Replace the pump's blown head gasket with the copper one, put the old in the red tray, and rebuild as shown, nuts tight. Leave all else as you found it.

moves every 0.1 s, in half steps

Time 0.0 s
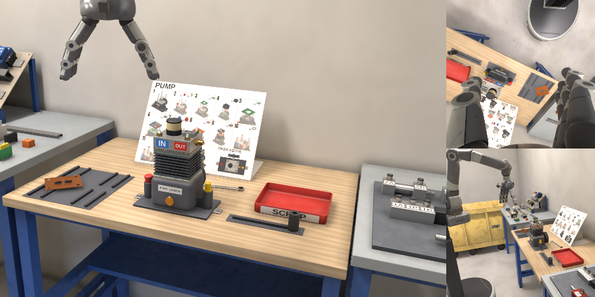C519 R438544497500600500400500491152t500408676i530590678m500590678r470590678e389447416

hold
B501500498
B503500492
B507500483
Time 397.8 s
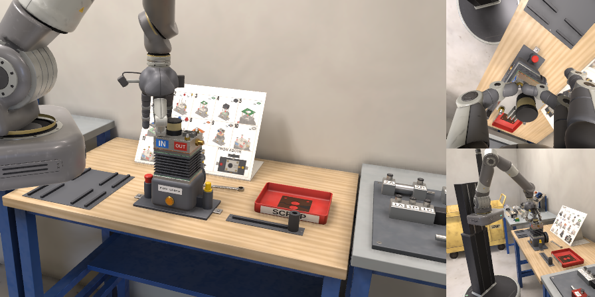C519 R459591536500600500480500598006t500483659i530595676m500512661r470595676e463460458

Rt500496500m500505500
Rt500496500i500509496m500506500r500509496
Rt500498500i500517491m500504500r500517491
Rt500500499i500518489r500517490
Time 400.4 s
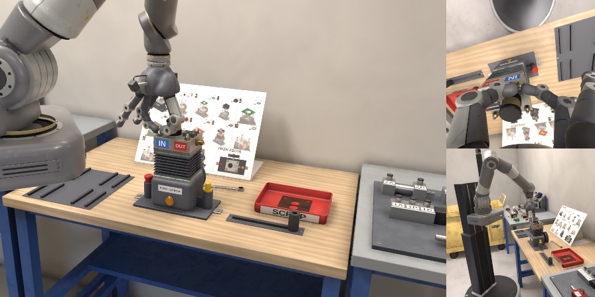C519 R459591536500600500419500559007t500483658i530618663m500513660r470614666e470465455

R500500500500522500500i500492506r500496502
R500500500500532500500i500492505r500497502
R500502500500536500500i500492505r500497502
R500502500500536500500i500492505r500494504
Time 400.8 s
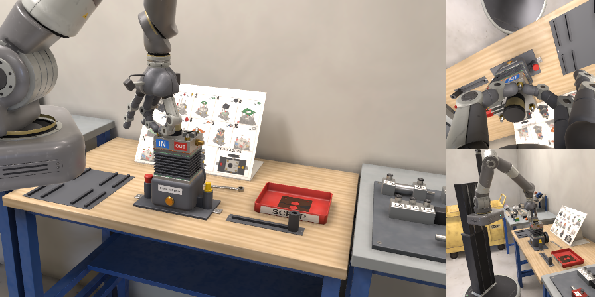C519 R459591536500600500434500575007t500483658i530608670m500513661r470609669e467463456

R500502500500536500500i500492505r500495503
R500500500500536500500i500492504r500498501e494496503
R500500500500536500500r500499501
R500500500500528500500i500496502r500498501
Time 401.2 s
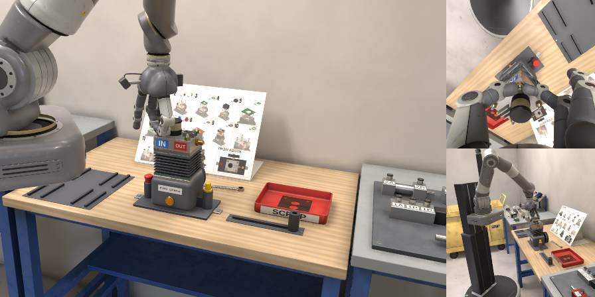C519 R459591536500600500457500590006t500483659i530598675m500513661r470605672e466462457

Ri500496501r500499501
Ri500497501r500501499
hold
Rr500502498
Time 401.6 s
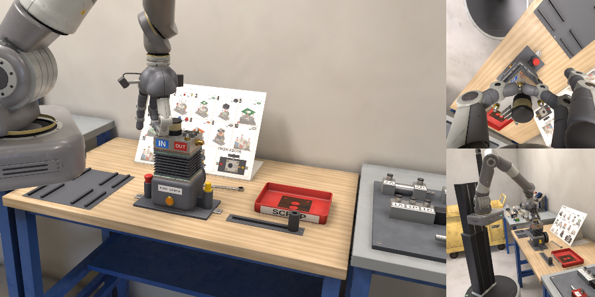C519 R459591536500600500462500592006t500483659i530594676m500513661r470602674e465462458

hold
hold
R500500500501512501500
R501500501501524501500
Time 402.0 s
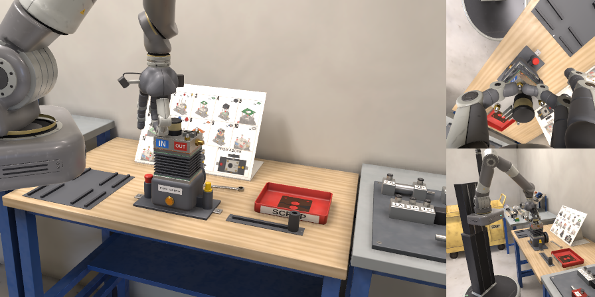C519 R459591536500600500468500595006t500484659i530595676m500513661r470601675e465461457

R500500500500528500500
R500500500500528500500
R500500500500528500500
R500500500500526500500
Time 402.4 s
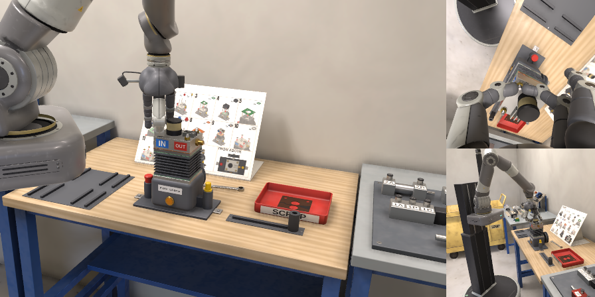C519 R459591536500600500489500599005t500484659i530595676m500512660r470601675e462460459

R500500500500516500500
R500500500500506500500
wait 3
Rt500511493m500483490r500504498
Rt500499500m500499500r500501500
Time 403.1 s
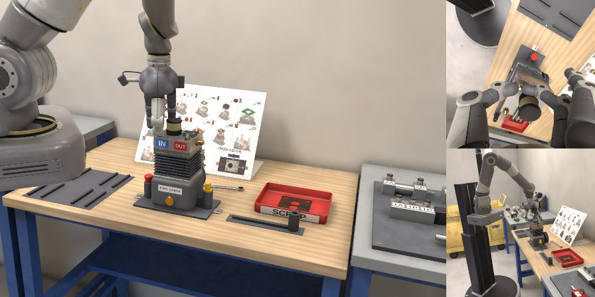C519 R459591536500600500493500600005t500484659i530595676m500512660r470602674e462459459

Rt500498500m500501500
Rt500497500m500503500
Rt500496500m500505500
Rt500496500i500509496m500506500r500508495
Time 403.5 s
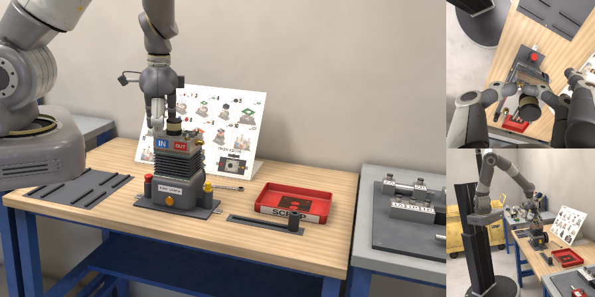C519 R459591536500600500493500600010t500481659i530595676m500514660r470600675e462459459

Rt500498500i500519490m500504500r500516489
Ri500520488r500513491
Rt500500499i500516489r500515489
Ri500512491
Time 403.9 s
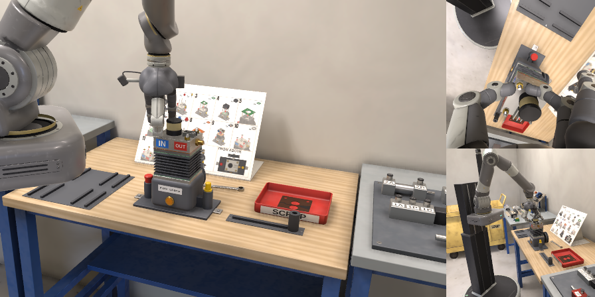C519 R459591536500600500494500600016t500479658i530615664m500518661r470611668e462459459

R501500499500480500500t500501500i500508493r500508493
R501500499500446500500i500505496r500505496e522514491
R500500500500422500500r500505496
R500500500500416500500r500505496
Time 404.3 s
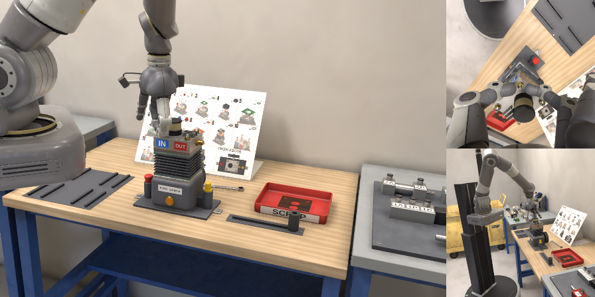C519 R459591536500600500458500591015t500480658i530625657m500518661r470619662e465462457

R500500500500416500500r500505496
R500500500500414500500r500504496e526522489
R500500500500434500500
R499500499500472500500r500504497
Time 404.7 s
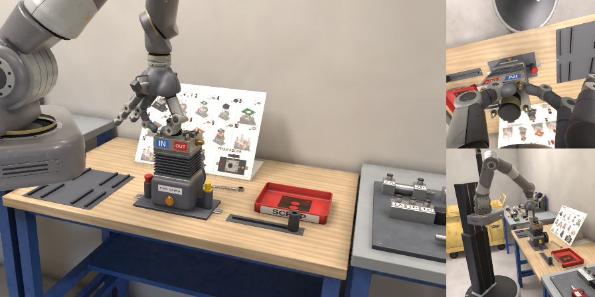C519 R459591536500600500414499551015t500480658i530624657m500518661r470621660e471466455

Rr500503497
hold
R500500500500500500500
Rr500501499
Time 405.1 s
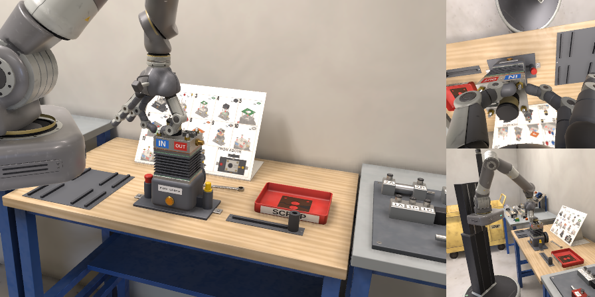C519 R459591536500600500413499549015t500480658i530624657m500518661r470624657e471466455

hold
Rt500505500m500494500
hold
Rt500505500m500494500
Rt500499499m500494499
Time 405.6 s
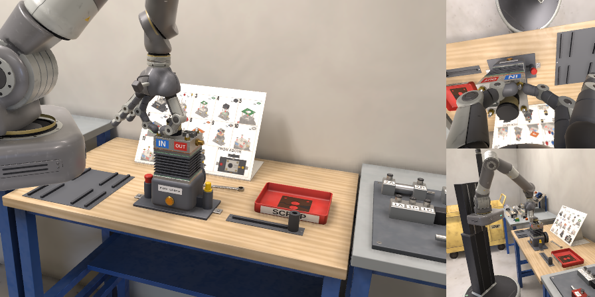C519 R459591536500600500413500549007t500483659i530624657m500513661r470625657e471466455

Rm500494499
Rt500507495i500498501m500489493r500497503
Rt500515491i500495504m500479485r500493506
Rt500521486i500493506m500471477r500493506
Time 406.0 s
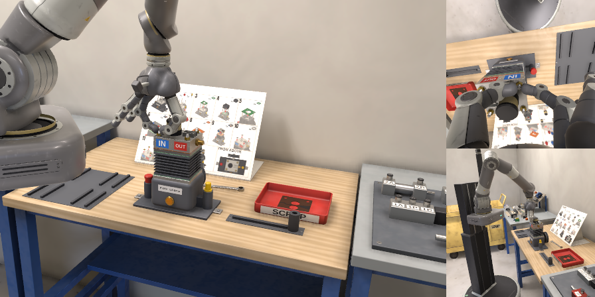C519 R459591536500600500413499549006t500482658i530622659m500511661r470622659e471466455

R501500499500508500500t500521487i500492506r500492506
R501500499500522500500t500522486i500492506m500469476r500492506
R500502500500532500500i500492506r500492506
R500502500500536500500i500492505r500492505e493496505
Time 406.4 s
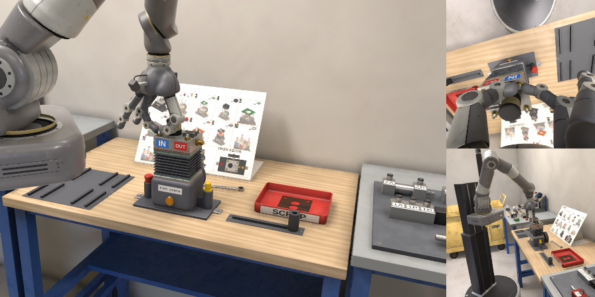C519 R459591536500600500420500561006t500483659i530612667m500512661r470612667e469465455

R500502500500536500500i500492505r500492505
R500502500500534500500i500492505r500492505
R500502500500534500500i500492505r500492505
R500502500500536500500
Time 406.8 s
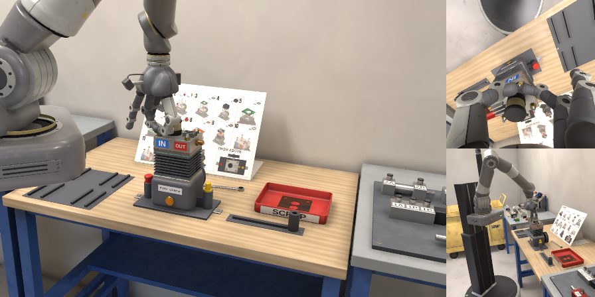C519 R459591536500600500438500579006t500483659i530602673m500512661r470602673e467463456

R500502500500536500500
R501502499500536500500
R501502499500536500500e496496502
R501502499500536500500
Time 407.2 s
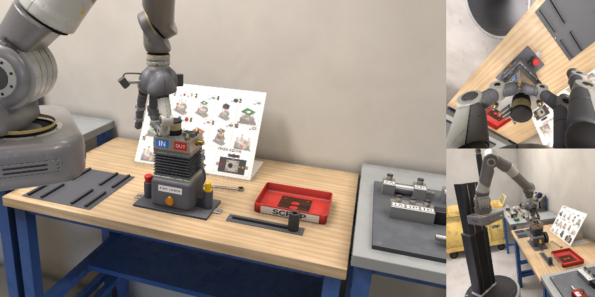C519 R459591536501600500461500592006t500482659i530599675m500512661r470599675e465462458

R501502499501528501500
hold
hold
hold
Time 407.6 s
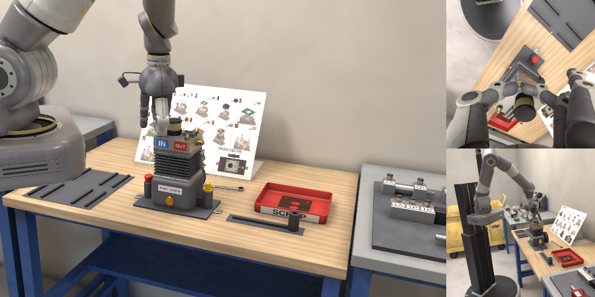C519 R459591536500600501473499596006t500483659i530599675m500512661r470599675e464461458

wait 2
Rt500512493m500482489
Rt500499500m500499500
Rt500498500m500501500
Rt500497500m500503500
Rt500495500m500504500
Rt500493500i500507496m500509500r500507496
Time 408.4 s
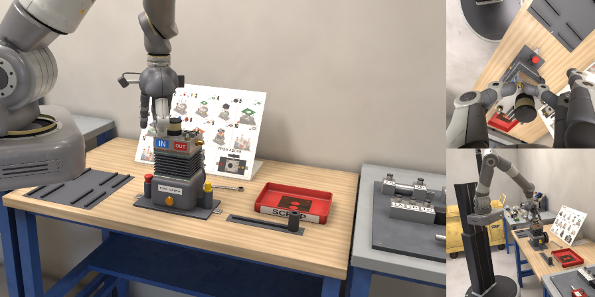C519 R459591536500600501473499596013t500479659i530599675m500515662r470599675e464461458

Rt500486501i500514491m500515499r500514491
Rt500486500i500514491m500517499r500519487
Ri500514490m500512499r500515490
Ri500513490r500511491
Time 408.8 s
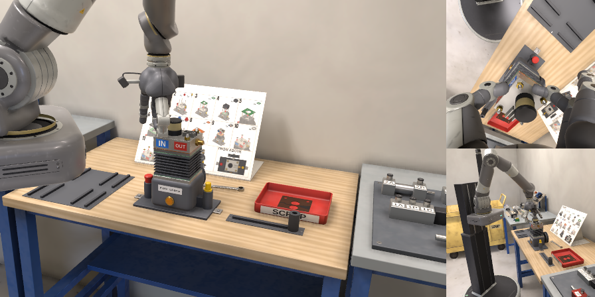C519 R459591536500600501473499596043t500466659i530616664m500532661r470619662e464461457

R500492500i500510492r500507494
R500478500t500500499i500506495
R500460500
R500442500
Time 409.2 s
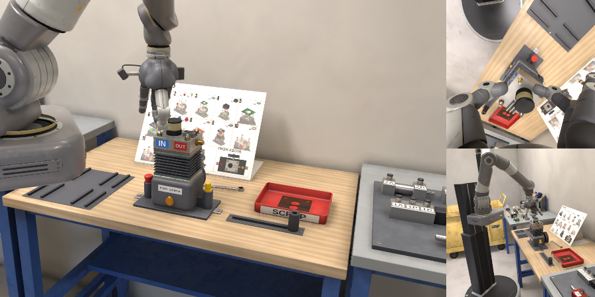C519 R459584536500600501473499596046t500465658i530624658m500533660r470624658e462459455

R500424500r500501499
R500408500e460476464
R500404500e463480466
R500408503e468482473
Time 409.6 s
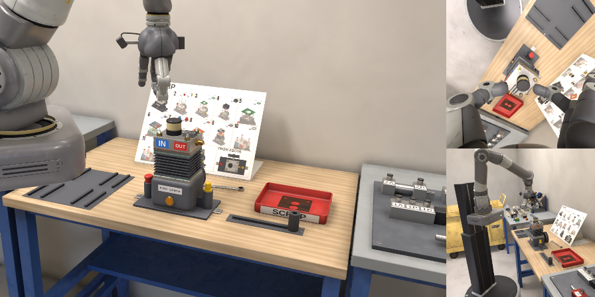C519 R459564536500600501473499596045t500465658i530624658m500533660r470625657e452453447

R500422506e474488481
R502442504e483494489
R501462501
R500480500
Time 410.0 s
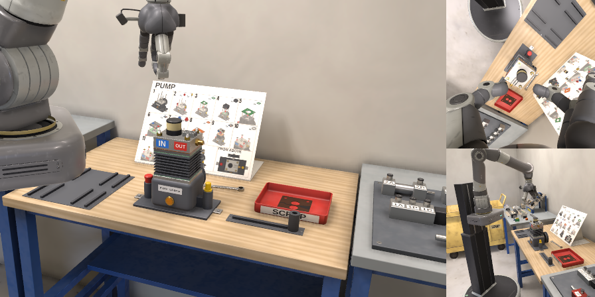C519 R459553537500600501473499596045t500465658i530624658m500533660r470625657e448451443

R500490500
hold
hold
hold
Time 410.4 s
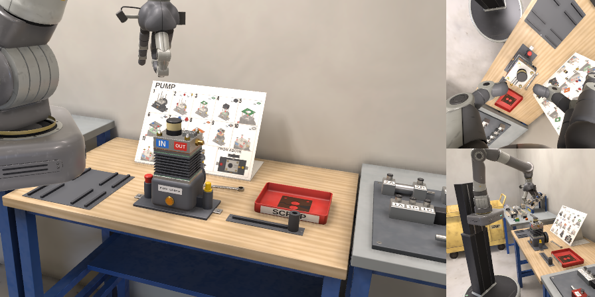C519 R459552537500600501473499596045t500465658i530624658m500533660r470625657e447451443

hold
hold
hold
hold
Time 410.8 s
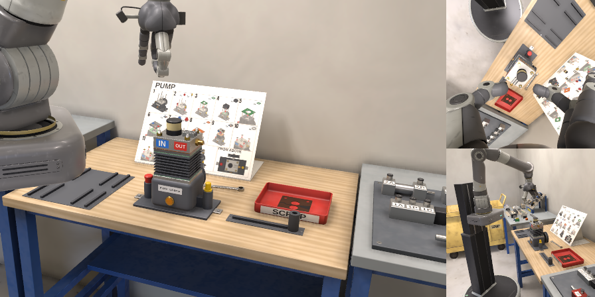C519 R459552537500600501473499596045t500465658i530624658m500533660r470625657e447451443

hold
hold
hold
hold
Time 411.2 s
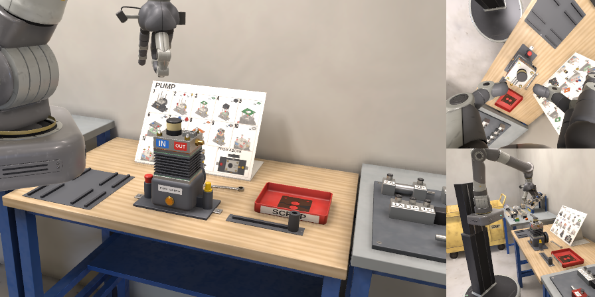C519 R459552537500600501473499596045t500465658i530624658m500533660r470625657e447451443

done
